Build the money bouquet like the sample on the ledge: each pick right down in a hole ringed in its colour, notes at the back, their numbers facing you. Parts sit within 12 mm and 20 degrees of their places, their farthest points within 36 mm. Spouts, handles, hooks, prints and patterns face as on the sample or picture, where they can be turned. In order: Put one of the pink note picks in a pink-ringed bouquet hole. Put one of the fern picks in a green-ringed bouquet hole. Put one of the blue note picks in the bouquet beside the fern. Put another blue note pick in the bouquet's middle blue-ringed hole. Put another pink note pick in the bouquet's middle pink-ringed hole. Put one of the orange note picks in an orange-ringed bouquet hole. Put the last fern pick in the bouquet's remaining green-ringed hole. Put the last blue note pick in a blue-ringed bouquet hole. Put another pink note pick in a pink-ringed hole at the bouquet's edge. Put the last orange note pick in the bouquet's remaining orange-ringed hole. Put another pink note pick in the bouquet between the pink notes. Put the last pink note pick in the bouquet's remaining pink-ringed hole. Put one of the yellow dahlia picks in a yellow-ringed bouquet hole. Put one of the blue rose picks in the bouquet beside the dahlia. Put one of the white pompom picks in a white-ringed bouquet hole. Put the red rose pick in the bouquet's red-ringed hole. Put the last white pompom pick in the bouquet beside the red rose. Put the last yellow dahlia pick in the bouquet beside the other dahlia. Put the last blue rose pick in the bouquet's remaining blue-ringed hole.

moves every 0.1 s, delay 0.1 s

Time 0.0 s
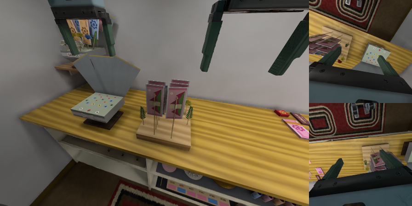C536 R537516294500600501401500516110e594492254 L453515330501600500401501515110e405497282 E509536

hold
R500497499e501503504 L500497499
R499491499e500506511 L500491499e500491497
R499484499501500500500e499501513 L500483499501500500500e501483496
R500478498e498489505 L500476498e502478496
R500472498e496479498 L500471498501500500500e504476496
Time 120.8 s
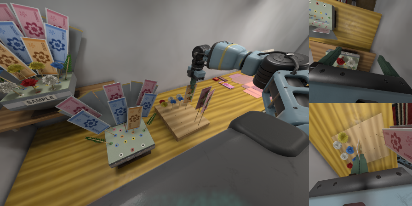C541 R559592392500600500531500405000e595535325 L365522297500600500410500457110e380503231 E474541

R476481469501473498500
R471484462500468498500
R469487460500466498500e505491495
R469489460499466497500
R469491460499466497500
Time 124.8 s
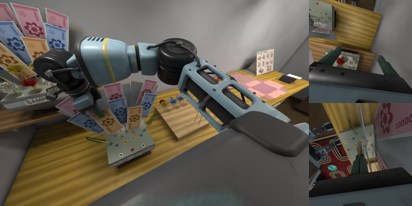C541 R445580319516598508457500590000e512527320 L365522297500600500410500457110e380503231 E474541

R503515502
R503516502e502504502
R503516502
R503514502
R502510501
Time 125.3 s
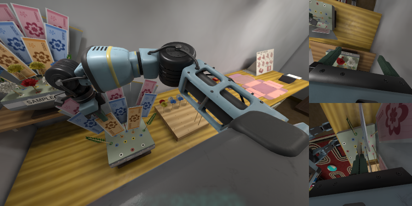C541 R446588320516598508457500590000e513530322 L365522298500600500410500457110e380503231 E474541

hold
hold
R501503500500500499513
hold
hold
hold
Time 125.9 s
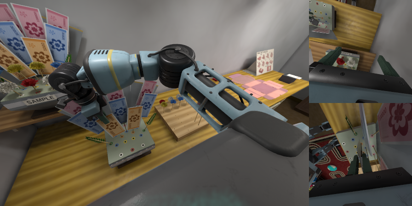C541 R446589320517598508457500590014e513530322 L365522297500600500410500457110e380503231 E474541

R500497500
R498489499
R497480498
R497477498
R498479497500502500500
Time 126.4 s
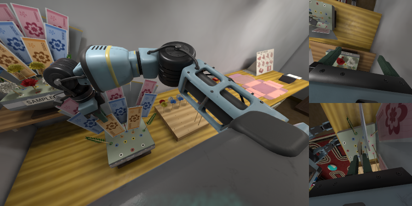C541 R445583319517598508457500590014e512527320 L365522297500600500410500457110e380503231 E474541

R503481495500505500500
R508482494500508500500
R515483495501514500500
R523485497502519501500
R532488503503524501500
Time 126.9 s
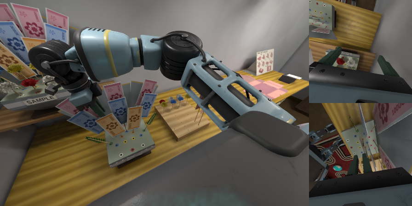C541 R449573317518598506470499595014e515522321 L365522297500600500410500457110e380503231 E474541

R539490510505529501500
R541494514506531501500
R542496517506532501500
R542498519506532501500
R542499520507532502500
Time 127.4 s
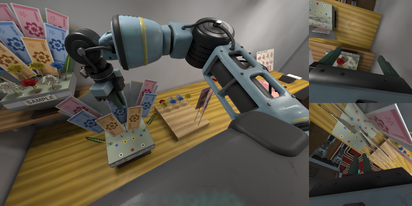C541 R471568323518598506529489595014e540516328 L365522297500600500410500457110e380503231 E474541

R542500520507532502500e543492502
R542499521507532502500
R542499521507532502500
R542500521507532502500
R542500521508532502500
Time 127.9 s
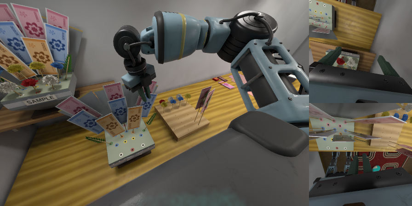C541 R495568335518598509579481558014e564514328 L365522298500600500410500457110e380503231 E474541

R542500521507532502500
R542499521507532502500
R542500521507532502500
R542500522508532503500e536504489
R543500521508531503500
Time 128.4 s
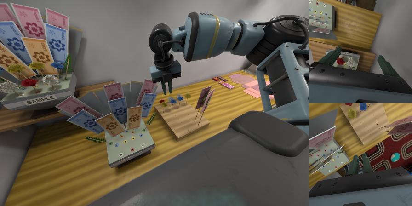C541 R516568345518598511598481505014e581516325 L365522298500600500410500457110e380503231 E474541

R543499521507531503500
R543500521507532503500
R545501521507532503500
R545501521507531502500
R547501520507531501500e524511487
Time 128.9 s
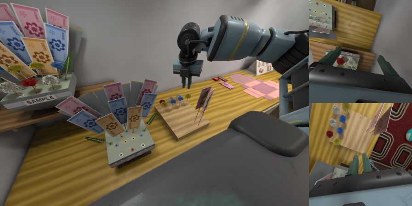C541 R543568358519597513580492441014e602523317 L365522297500600500410500457110e380503231 E474541

R547502519506529501500e522511487
R543505516505523501500e519511488
R537507513504517500500
R527509509502510500500
R519510506501505500500
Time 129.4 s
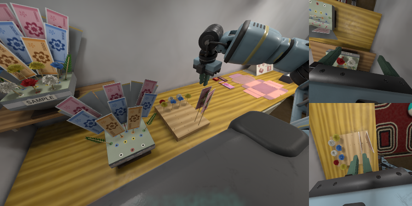C541 R564570366522597513548500412014e611528311 L365522297500600500410500457110e380503231 E474541

R509505503
hold
R499500500
hold
R500500500
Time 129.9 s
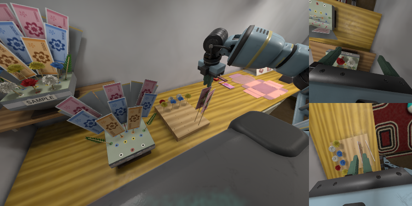C541 R569573368523597512544501410014e613530310 L365522297500600500410500457110e380503231 E474541

hold
R501503501
R501508501
R503515501500501499500
R505520502
R505520502
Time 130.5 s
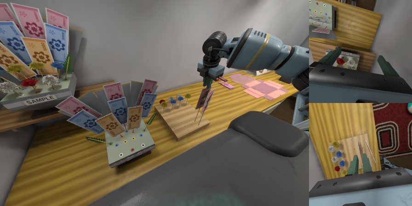C541 R570578368524596512543501410014e614532310 L365522297500600500410500457110e380503231 E474541

R505517501
R504511500
R501506500
hold
hold
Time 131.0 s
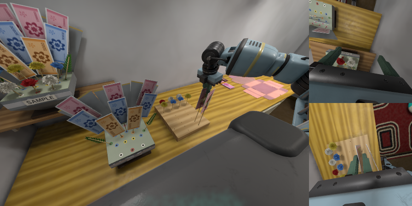C541 R572584369524596512543501410014e615534309 L365522297500600500410500457110e380503231 E474541

R500499500
hold
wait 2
R500499500
hold
hold
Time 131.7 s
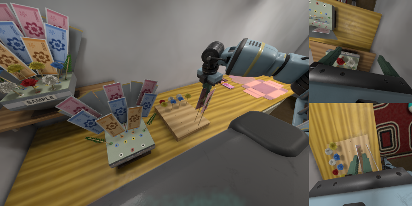C541 R572584369524596512543501410014e615534309 L365522297500600500410500457110e380503231 E474541

hold
R500500500500500500486
hold
hold
hold
R500499500
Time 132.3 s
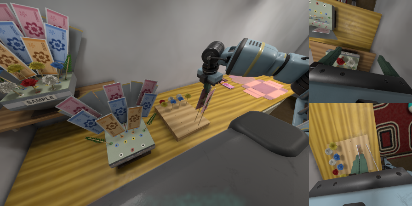C541 R572584369524596512543501410000e615534309 L365522297500600500410500457110e380503231 E474541

R500496500
R500491500
R500488500
R500485500
R500482500
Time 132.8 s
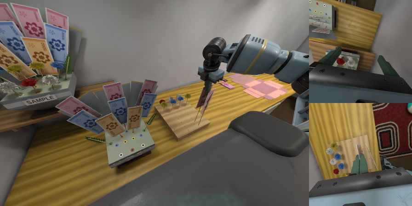C541 R572580369524596512543500410000e615533309 L365522297500600500410500457110e380503231 E474541

R500479501
R500478501500499501500e498489499
R497478499500495501500e499490498
R494480498501490501500
R489483498501482501500
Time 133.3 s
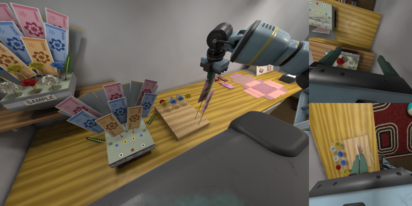C541 R571568368522597513548501412000e614529309 L365522297500600500410500457110e380503231 E474541

R483485497501475501500
R478488496501470501500
R474489496501468500500
R472491495501467499500
R472492495500467498500
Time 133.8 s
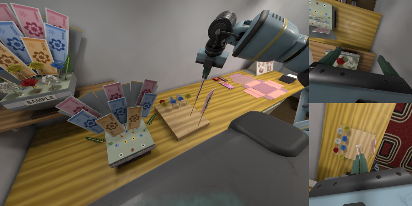C541 R560561366512596524586503448000e614528309 L365522297500600500410500457110e380503231 E474541

R472492495500467498500e494492503
R471492495501467498500e493490503
R471492495500467498500e492491504
R472493495499467498500e491494506
R471492495500467498500e490493506
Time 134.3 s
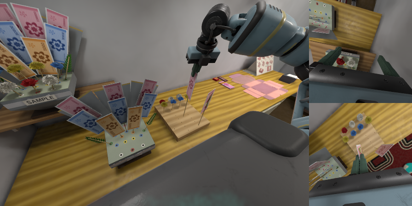C541 R543555363497596528599498516000e609523312 L365522297500600500410500457110e380503230 E474541

R472494494500467498500e488493507
R471491494499467498500e488491506
R471491494499467497500
R472493494499467497500
R471493495499467497500
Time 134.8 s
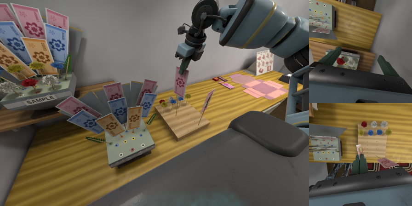C541 R527552360487597521570494571000e601519316 L365522297500600500410500457110e380503231 E474541

R471492495499467497500
R470491494499467497500
R468490494498467497500e472489510
R466491494498467496500e467488510
R463491493498468496500e462490511
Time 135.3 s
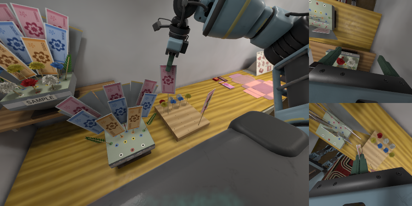C541 R509547357484598509513493599000e585513322 L365522297500600500410500457110e380503231 E474541

R459491492498470496500e457491510
R456493489498474496500e452491509
R453492485498478497500e452491505
R452494482498483498500e453492502
R452494480499487498500
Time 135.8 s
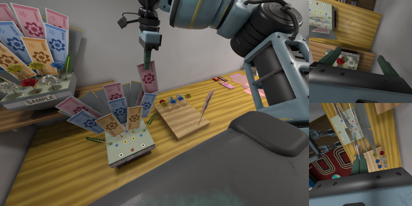C541 R487543351489599498469498595000e565509326 L365522297500600500410500457110e380503231 E474541

R453496478500491498500
R452497477500495498500
R453498477501497499500
R453500477501498499500
R453502478
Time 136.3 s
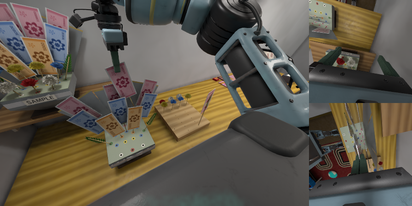C541 R458541337494600497457500590000e534506321 L365522297500600500410500457110e380503231 E474541

R453506478501500499500
R456510479
R462512482501501499500
R471513487
R481514491
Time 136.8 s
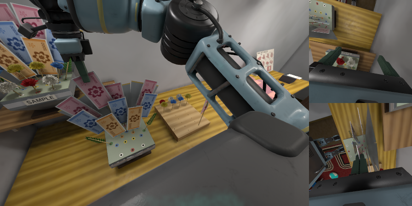C541 R438545327496600498457500590000e515509313 L365522297500600500410500457110e380503231 E474541

R490510495
R496504499
R499501500
hold
hold
hold
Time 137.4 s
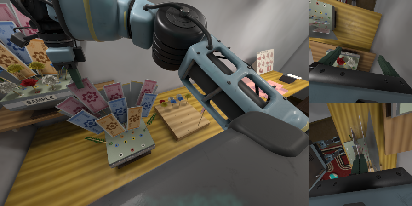C541 R433549325496600498457500590000e509511311 L365522297500600500410500457110e380503231 E474541

hold
hold
R500501500
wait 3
R502504501e501498501
R503508502e504499503
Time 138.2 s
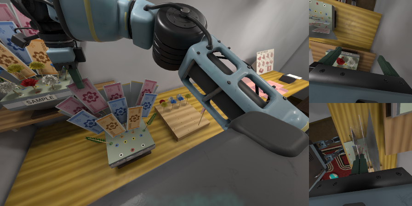C541 R434549325495600498457500590000e510511311 L365522297500600500410500457110e380503231 E474541

R503509501
R502510501
R502510502
R502510501
R502511501
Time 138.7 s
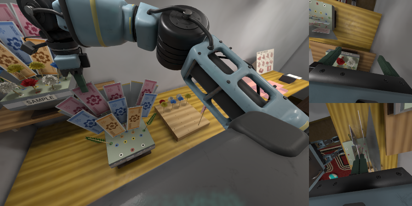C541 R435554326495600498457500591000e512512314 L365522297500600500410500457110e380503231 E474541

R502514501
R503515502
R503516502500500499500
R503516502
R503514501
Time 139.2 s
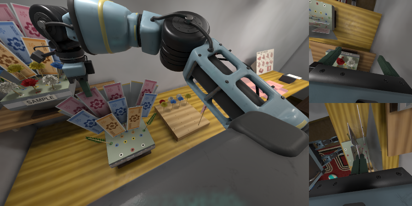C541 R436561327495600498457500590000e514515317 L365522297500600500410500457110e380503231 E474541

R502509501
hold
hold
R501503501500500499514
hold
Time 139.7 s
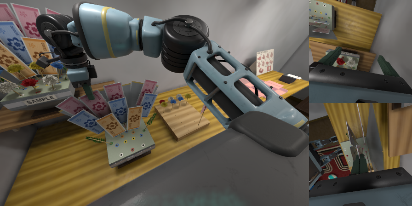C541 R436563327496600498457500591000e514516317 L365522297500600500410500457110e380503231 E474541

hold
hold
R500497499
R500488500
R501479501
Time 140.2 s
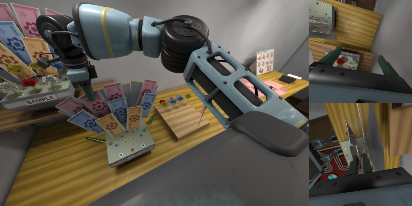C541 R437563327496600498457500590014e514516317 L365522297500600500410500457110e380503231 E474541

R502476501
R504477501500502500500
R508479501499506500500
R514481503499510501500
R525485506500517500500
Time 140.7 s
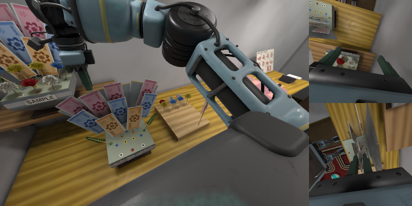C541 R440551328496600498463501593014e515511315 L365522297500600500410500457110e380503231 E474541

R535489510500523500500
R544496512499528500500e545487512
R550501513499532500500e551488511
R552505514499533499500e552492509
R551508514498533499500e551497507
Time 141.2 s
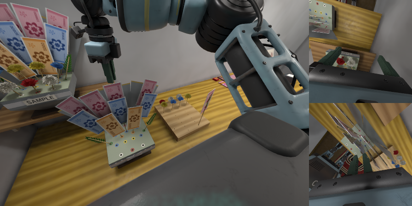C541 R465548334495600500518501598014e542503321 L365522297500600500410500457110e380503231 E474541

R551509514498533500500e550498504
R551508514499533500500
R551509514499533499500
R551509514499533499500
R551510514499533500500
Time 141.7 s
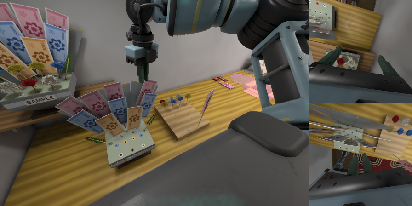C541 R490552341495600501569503573014e564503322 L365522297500600500410500457110e380503230 E474541

R551510514499532500500
R551510514499532500500e542507489
R551510513499533500500
R551510513499532500500
R550510513499532500500
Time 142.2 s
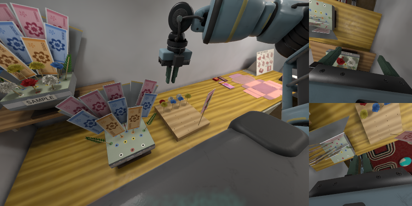C541 R521559350494600502599505512014e593510316 L365522297500600500410500457110e380503231 E474541

R551510514499532500500e536526490
R551510513499531500500e534528489
R551511512499531500500e531527487
R550509512499530500500e528526486
R551511511499529499500
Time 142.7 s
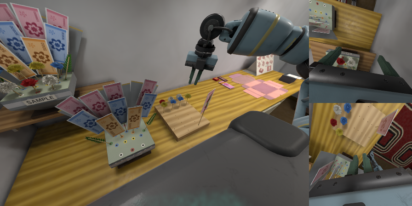C541 R547564356495600504591506459014e609521311 L365522297500600500410500457110e380503231 E474541

R550512509498526498500
R545511507498521498500
R539512505498516497500
R529513504498510497500
R518512504498505498500
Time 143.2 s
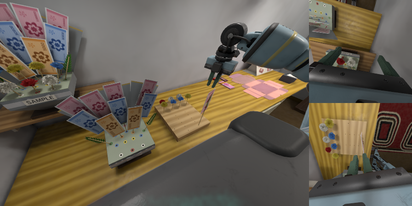C541 R572571360499600501566502425014e621535303 L365522297500600500410500457110e380503230 E474541

R508508502
hold
hold
R500499500
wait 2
R500506500500501500500
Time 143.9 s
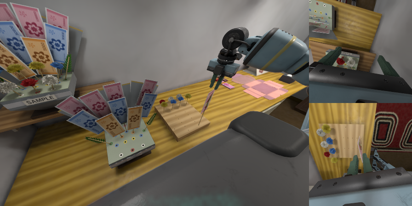C541 R575573361500600500565500424014e621536302 L365522297500600500410500457110e380503230 E474541

R500512500
R501518499
R501521499
R501520498
R502516498
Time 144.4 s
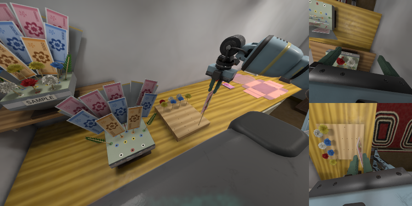C541 R575581360500600500564500423014e623539301 L365522297500600500410500457110e380503230 E474541

R501508499
hold
hold
R500500500500500500486
hold
hold
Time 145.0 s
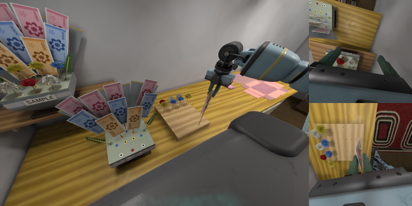C541 R575584360500600500564500423014e623540301 L365522297500600500410500457110e380503230 E474541

hold
hold
R500497500
R500494500
R500489500
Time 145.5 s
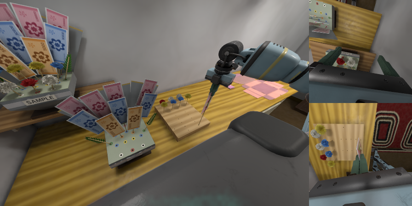C541 R576583360500600500564500423000e623540301 L365522297500600500410500457110e380503230 E474541

R500486500
R499482500
R499480500
R500479501
R499480501501499500500
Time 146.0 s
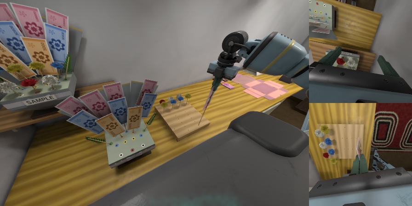C541 R576573360500600500564500423000e622537302 L365522297500600500410500457110e380503230 E474541

R493483502501496500500
R487487505500491501500
R478490507500483501500
R469492507500476501500
R466493506500471502500
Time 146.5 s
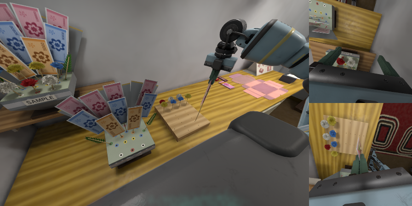C541 R568566362499600501578501437000e618532305 L365522297500600500410500457110e380503230 E474541

R466493504499467502500
R469493502499466502500e482485512
R472493500500467502500e485488509
R474493498501467503500e487491508
R475493498501466503500
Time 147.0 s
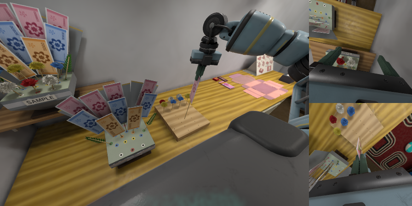C541 R551563364496600498600504494000e608525313 L365522297500600500410500457110e380503231 E474541

R476492498501466502500
R475491497501467503500
R475492496501467503500
R476491497502467503500
R476491498503467503500e486493506
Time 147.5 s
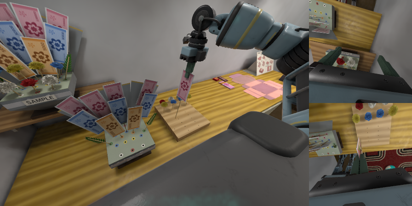C541 R537558362493600497583508556000e600521317 L365522297500600500410500457110e380503230 E474541

R475491498503466503500e484491506
R475491497502466503500
R474491497502467503500
R473490498503467504500
R472490497503467504500
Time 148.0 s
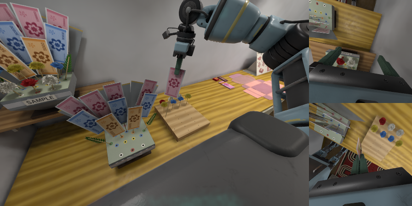C541 R523553360490599496532507594000e591518321 L365522297500600500410500457110e380503230 E474541

R469491497502468504500
R467490497502471504500e474492507
R463490494503474504500
R460490490502477504500
R456493485501481503500
